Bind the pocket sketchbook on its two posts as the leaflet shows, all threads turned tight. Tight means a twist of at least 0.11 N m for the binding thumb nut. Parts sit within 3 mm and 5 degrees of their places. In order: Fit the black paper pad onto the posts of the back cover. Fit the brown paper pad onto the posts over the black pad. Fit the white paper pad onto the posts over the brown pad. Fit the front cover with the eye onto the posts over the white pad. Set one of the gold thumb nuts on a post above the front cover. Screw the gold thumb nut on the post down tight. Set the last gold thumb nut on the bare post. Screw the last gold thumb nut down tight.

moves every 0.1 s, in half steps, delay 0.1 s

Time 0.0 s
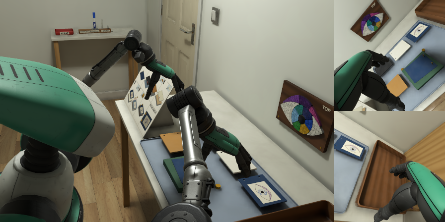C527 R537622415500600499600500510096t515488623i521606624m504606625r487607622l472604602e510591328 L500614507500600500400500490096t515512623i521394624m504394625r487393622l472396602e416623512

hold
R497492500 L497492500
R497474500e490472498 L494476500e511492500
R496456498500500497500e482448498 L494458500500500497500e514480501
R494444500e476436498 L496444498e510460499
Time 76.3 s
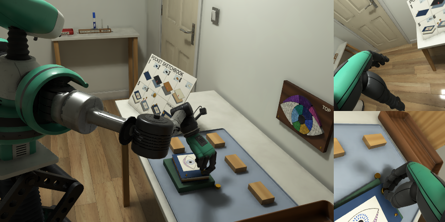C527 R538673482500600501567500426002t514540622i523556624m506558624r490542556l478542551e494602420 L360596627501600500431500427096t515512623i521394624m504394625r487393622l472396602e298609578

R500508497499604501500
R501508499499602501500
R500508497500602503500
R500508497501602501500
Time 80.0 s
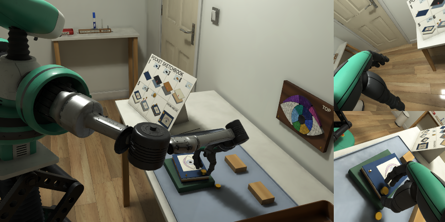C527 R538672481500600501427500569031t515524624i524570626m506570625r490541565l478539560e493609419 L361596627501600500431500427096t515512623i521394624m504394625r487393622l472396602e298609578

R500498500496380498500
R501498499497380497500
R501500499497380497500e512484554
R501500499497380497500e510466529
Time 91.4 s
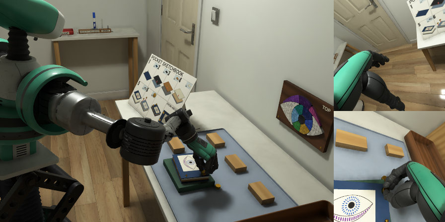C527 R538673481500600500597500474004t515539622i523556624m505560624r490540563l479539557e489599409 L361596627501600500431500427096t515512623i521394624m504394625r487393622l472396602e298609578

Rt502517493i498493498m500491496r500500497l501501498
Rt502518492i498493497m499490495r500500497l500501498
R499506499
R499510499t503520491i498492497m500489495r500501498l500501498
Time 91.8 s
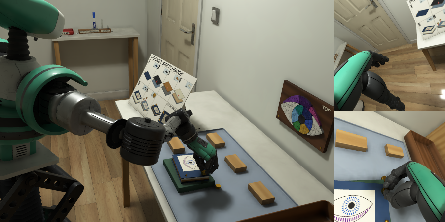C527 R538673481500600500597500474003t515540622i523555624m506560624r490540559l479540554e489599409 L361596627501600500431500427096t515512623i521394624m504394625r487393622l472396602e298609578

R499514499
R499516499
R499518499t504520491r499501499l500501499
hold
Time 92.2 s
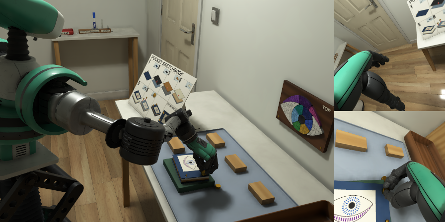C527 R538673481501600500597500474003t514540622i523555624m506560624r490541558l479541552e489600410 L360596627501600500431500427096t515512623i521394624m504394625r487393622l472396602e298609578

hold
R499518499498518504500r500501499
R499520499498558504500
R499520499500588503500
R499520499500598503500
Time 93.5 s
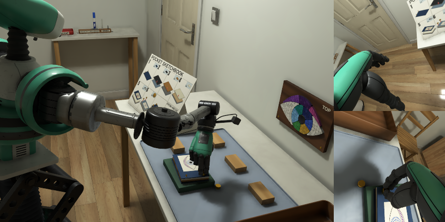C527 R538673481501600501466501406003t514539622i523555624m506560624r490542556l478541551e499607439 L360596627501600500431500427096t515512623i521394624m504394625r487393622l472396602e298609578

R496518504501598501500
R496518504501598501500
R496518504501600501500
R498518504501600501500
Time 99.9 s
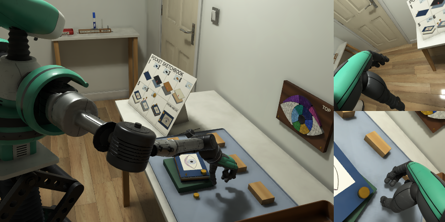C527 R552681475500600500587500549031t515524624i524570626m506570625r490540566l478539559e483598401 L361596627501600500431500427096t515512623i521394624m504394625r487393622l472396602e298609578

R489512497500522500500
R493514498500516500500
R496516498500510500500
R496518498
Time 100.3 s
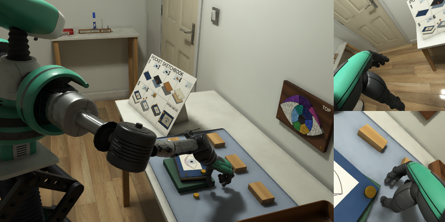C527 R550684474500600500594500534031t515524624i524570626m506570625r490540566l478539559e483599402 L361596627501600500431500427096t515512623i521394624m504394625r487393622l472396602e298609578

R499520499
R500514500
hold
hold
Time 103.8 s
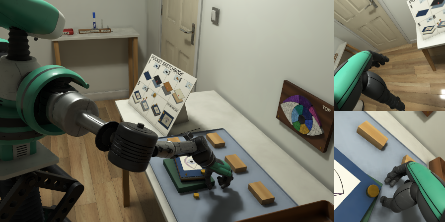C527 R549684474500600500595500532031t515524624i523570626m506570625r490540566l478539559e484599402 L361596627501600500431500427096t515512623i521394624m504394625r487393622l472396602e298609578

R506470495
R504482496
hold
hold
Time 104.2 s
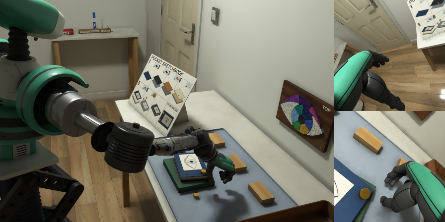C527 R550679474500600500595500532031t515524624i523570626m506570625r490540566l478539559e482598400 L361596627501600500431500427096t515512623i521394624m504394625r487393622l472396602e298609578

hold
R485500489500504500500
R470500482500510500500
R456500476500512500500e471500472 Le499500499
R446500471500510500500
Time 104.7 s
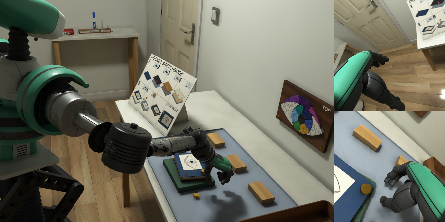C527 R547679472500600500596500529031t515524624i523570626m506570625r490540566l478539559e480597398 L361596627501600500431500427096t515512623i521394624m504394625r487393622l472396602e298609578

R445498472
R449502471500502500500
R460502477
R469500485
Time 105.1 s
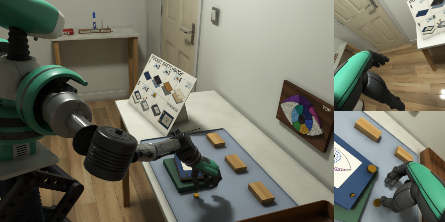C527 R536679465501600500597499524031t515524624i523570626m506570625r490540566l478539559e472596391 L361596627501600500431500427096t515512623i521394624m504394625r487393622l472396602e297609578

R485500492
hold
hold
hold
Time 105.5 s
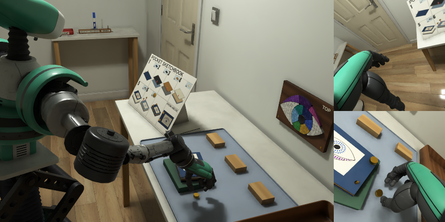C527 R532679463500600500597499524031t515524624i523570626m506570625r490540566l478539559e469596389 L361596627501600500431500427096t515512623i521394624m504394625r487393622l472396602e297609578

R497514503499500501500
R494526505
R496528504
R497524503
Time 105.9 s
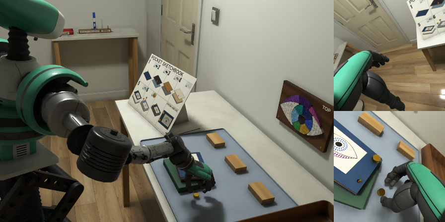C527 R531682464500600500597500524031t515524624i523570626m506570625r490540566l478539559e471596390 L361596627501600500431500427096t515512623i521394624m504394625r487393622l472396602e297609578

R499522501
R500520500
hold
hold
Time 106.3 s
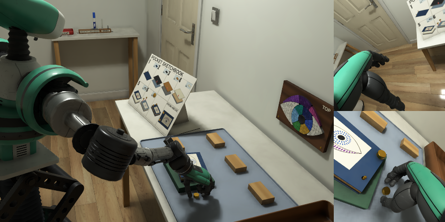C527 R531687464500600500597500524031t515524624i523570626m506570625r490540566l478539559e473596392 L361596627501600500431500427096t515512623i521394624m504394625r487393622l472396602e298609578

hold
hold
R500498500
R500496500
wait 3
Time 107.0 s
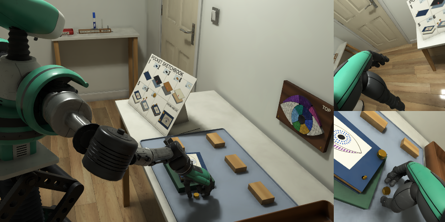C527 R531687464500600500597500524031t515524624i523570625m506570625r490540566l478539559e473596392 L361596627501600500431500427096t515512623i521394624m504394625r487393622l472396602e297609578

R500500500t500506500i500494500m500495500
Rt500512500i500489500m500489500
Rt500512500i500488500m500488500
Rt501507498i500497499m500497499r500500499
Rt502514495i499495498m500495497r500500497l501500498
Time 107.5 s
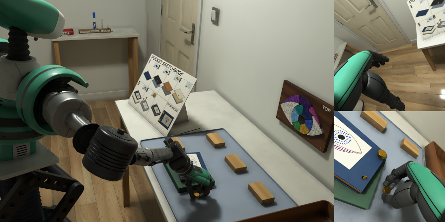C527 R531687464500600500597500524014t515532625i524560626m506561626r490540566l478539559e473596392 L361596627501600500431500427096t515512623i521394624m504394625r487393622l472396602e297609578

Rt503524491i498491496m499491495
Rt502519493r500500497l501500497
R500500500t501513495i499492497m500492496r500500497
Rr500500497l501500498
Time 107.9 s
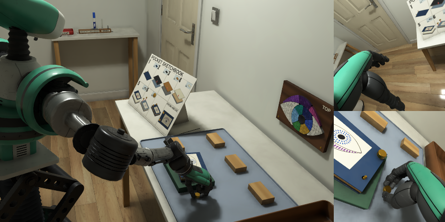C527 R531687464500600500597500524011t516535624i524561625m506562625r490540563l479539557e473596392 L361596627501600500431500427096t515512623i521394624m504394625r487393622l472396602e297609578

Rr500500497l500500498
Rt501514495i498494498r500500497l500500498
R500490500500490500500
R499472499500470500500m499493497r500501498l500501498e475496482
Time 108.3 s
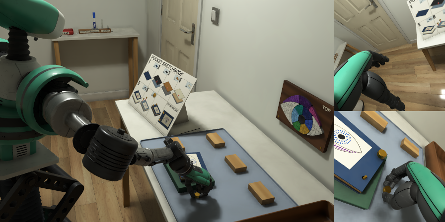C527 R531687464500600500597500525012t515534623i523560625m507561624r490540559l479539554e473596392 L361596627501600500431500427096t515512623i521394624m504394625r487393622l472396602e297609578

R499452499500454500500e464490476
R500438500500450500500t501516495i499493498m499492497r500501498l500501498
R495438510500450500500
R486446529501450499500t501518494i499491497m500491496r499501499l500501499
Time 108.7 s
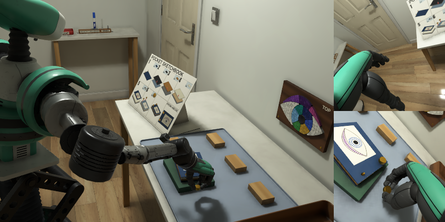C527 R531676464500600499584501555012t515534623i523561625m506561625r490541557l479540552e467594388 L361596627501600500431500427096t515512623i521394624m504394625r487393622l472396602e298610578

R479466542501460499500t501520492i499490496m500490495
R477486549t501517494i499491497m500490496r499502499l500501499
R478498544t500515495i499493498m500492497
R482502536t500513495i498494498
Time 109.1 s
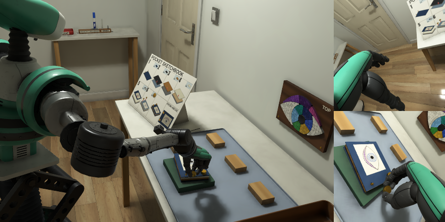C527 R526670474500600500569500572011t515535624i524560625m506562625r490542556l478542551e467592388 L361596627501600500431500427096t515512623i521394624m504394625r487393622l472396602e298609578

R488500522
R495500510
R499500501
hold
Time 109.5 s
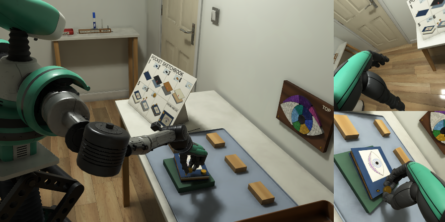C527 R524671478500600500570500572012t514534623i523560625m506562625r490543556l478542551e470593390 L361596627501600500431500427096t515512623i521394624m504394625r487393622l472396602e298609578

hold
R490504504
R481510509499498501500
R486512508
R493510504
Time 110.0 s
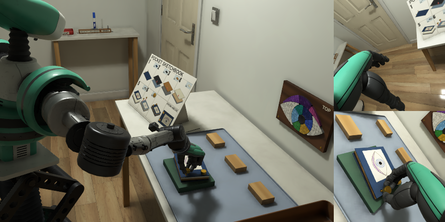C527 R522672479500600500569501572012t514534623i523560625m506562625r490543556l478542551e470593390 L361596627501600500431500427096t515512623i521394624m504394625r487393622l472396602e298609578

R497510500
R497510500
R500506500
hold
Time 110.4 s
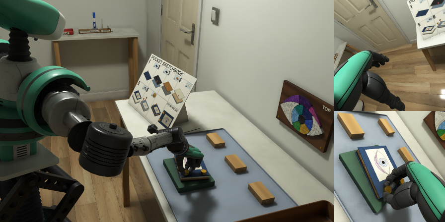C527 R521674479500600500569501572012t514534623i523560625m506562625r490543556l478542551e471593391 L361596627501600500431500427096t515512623i521394624m504394625r487393622l472396602e298609578

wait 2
R500500500t501507498i500497499m500496498
Rt500499500i500499500m500499500
R500496500i500501500m500501500
R501492499t500499500i500502500m500502500
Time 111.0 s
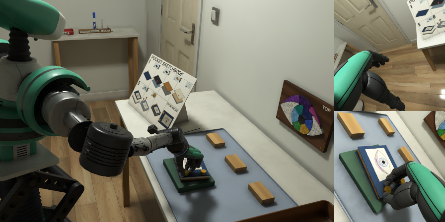C527 R522675479500600500569501572014t514533623i524561625m506562625r490543556l478542551e471593391 L361596627501600500431500427096t515512623i521394624m504394625r487393622l472396602e298609578

R501492499t500499500i500502500m500502500
Rt500498500i500503500m500503500
Rt500495500i500505500m500504500r500499504l500499503
hold
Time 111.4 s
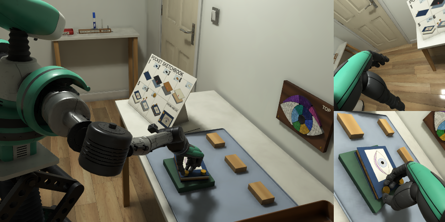C527 R522673479500600500569501572018t514531624i524563625m506565625r490543556l478542551e471593391 L361596627501600500431500427096t515512623i521394624m504394625r487393622l472396602e298609578

Rt501501501i500498500m500498500r500498509l501498508
Rt501506501i500492500m500491500l501498507
Rt501504500i500497500m500497500
Rt501511497i499496499m500495498r501500500l501500500
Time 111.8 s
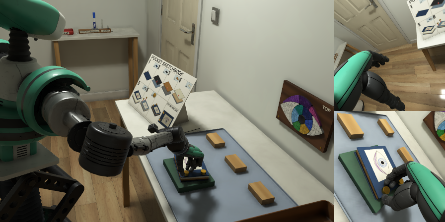C527 R522673479500600500569501572019t515530624i524563625m506564625r490541564l478539558e471593391 L361596627501600500431500427096t515512623i521394624m504394625r487393622l472396602e298609578

Rt502520493i498491497m500491496r500500497l501500497
Rt503528488i498486495m499487494
Rt503523491i499488496m499489496r500500497l501500497
Rt502516494i499493498m500491496r500500497
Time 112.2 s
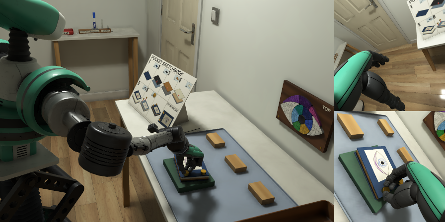C527 R522673479500600500569500572004t515540622i523557624m506560624r490541563l479539557e471593390 L361596627501600500431500427096t515512623i521394624m504394625r487393622l472396602e298609578

Rt502517493m500491496l500500498
Ri499493497r500500497l500500498
Rt503519492m500490495l500501498
R500504500500504500500t503520491r500501497
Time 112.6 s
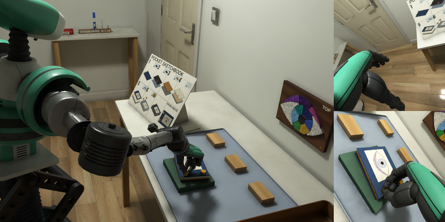C527 R522673479500600500569500572003t515540622i523556624m506560625r490540559l479539554e471593390 L361596627501600500431500427096t515512623i521394624m504394625r487393622l472396602e298609578

R499506499499540501500t503520490i498492496m499489494l500501498
R500508500499580501500
R500506500500602500500
R501506499500606500500i498491497m500489495r500501499l500501499
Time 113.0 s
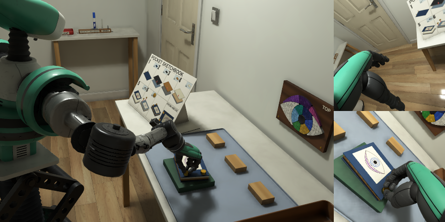C527 R522673479499600500591501541003t515540622i523557623m505560624r490541557l479540552e473594392 L360596627501600500431500427096t515512623i521394624m504394625r487393622l472396602e298609578

R501508499500606500500
R501508499499608501500
R500508497499608501500
R500508497499608501500
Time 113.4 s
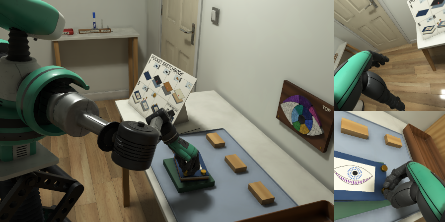C527 R522673479500600501593501464003t515540622i523557624m505559624r490542556l478541551e485599404 L360596627501600500431500427096t515512623i521394624m504394625r487393622l472396602e298609578

R500508497499606501500
R500508497500606503500
R499508499500606503500
R499506499498606504500
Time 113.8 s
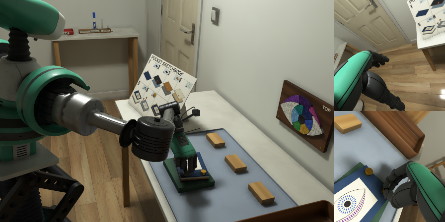C527 R522673479501600502541501409003t515540622i523556624m505559624r490542556l478541551e494604420 L361596627501600500431500427096t515512623i521394624m504394625r487393622l472396602e298609578

R499508499500606503500
R499508499499608501500
R497506500500608503500
R497506500501606501500
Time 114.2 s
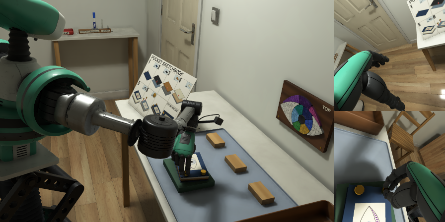C527 R522673479501600500463500407003t515540622i523556624m505559624r490542556l478541551e497608429 L361596627501600500431500427096t515512623i521394624m504394625r487393622l472396602e298609578

R497506500501606501500
R499508499501606501500
R499506499501606501500
R500506500501606501500
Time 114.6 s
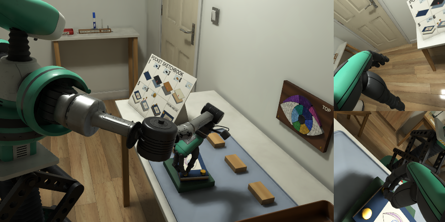C527 R522673479501600500408501460003t515540622i523556623m505559624r490542556l478541551e497609428 L361596627501600500431500427096t515512623i521394624m504394625r487393622l472396602e298609578

R500506500501606501500
R500506500501606501500
R500506500501608501500
R501506501501608501500
